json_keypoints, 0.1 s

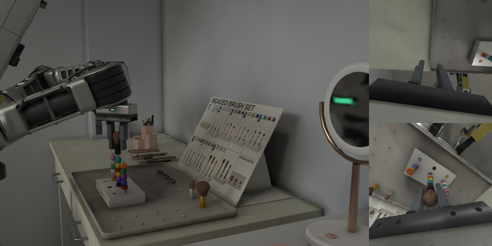R 380 -3 906, 0 0 -100, -77 63 0, 26. L 353 266 907, 0 0 -100, -7 -100 0, 30. Base. Camera 227 -1116 1147, 30 94 -16, 95 -30 0
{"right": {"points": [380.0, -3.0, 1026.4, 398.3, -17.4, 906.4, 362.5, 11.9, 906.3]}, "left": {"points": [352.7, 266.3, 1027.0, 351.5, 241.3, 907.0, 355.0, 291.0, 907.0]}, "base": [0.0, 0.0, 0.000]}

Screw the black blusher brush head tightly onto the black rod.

{"right": {"points": [380.0, -3.1, 1021.4, 388.1, -9.1, 901.4, 372.7, 3.6, 901.4]}, "left": {"points": [352.7, 266.3, 1027.1, 351.6, 241.3, 907.1, 355.0, 291.0, 907.1]}, "base": [-0.2, 0.0, 0.000]}
